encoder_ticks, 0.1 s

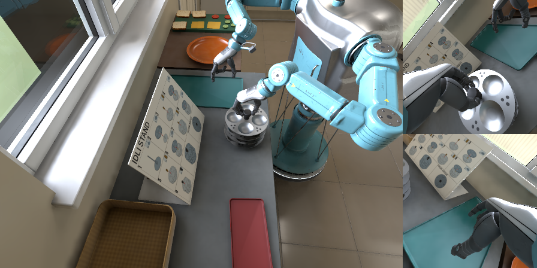R joints 100 36 -94 123 47 -79 97, 508 -72 106, 1 17 -99, 100 -2 1, 52, tips 18 -4 123, 21 93 125, 6 34 76. L joints 103 59 -84 123 74 -70 39, 493 200 151, -10 5 -99, -89 45 11, 24, tips 16 -28 124, 24 -67 125, 7 -67 125. Torso joints 210. Base. Camera 780 745 810, -11 -59 -80, -97 23 -3
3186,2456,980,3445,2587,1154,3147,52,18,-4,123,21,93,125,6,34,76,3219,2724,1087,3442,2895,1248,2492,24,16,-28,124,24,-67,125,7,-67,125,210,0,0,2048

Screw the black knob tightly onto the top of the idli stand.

3187,2456,980,3445,2588,1154,3147,51,18,-3,123,21,93,125,6,34,75,3194,2726,1112,3356,3079,1306,2074,9,17,-47,118,22,-58,122,6,-59,122,210,0,0,2048
